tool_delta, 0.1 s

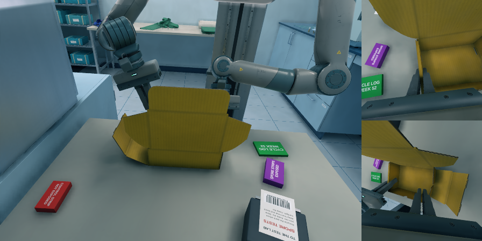R -67 347 555, 35 94 -5, -94 35 4, 6. L 146 447 553, -2 88 -47, -100 0 4, 10. Base. Camera 488, 2 55 84, 100 -4 0

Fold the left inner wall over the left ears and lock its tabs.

R491563467502501501503 L500499501500500500498 B500500500
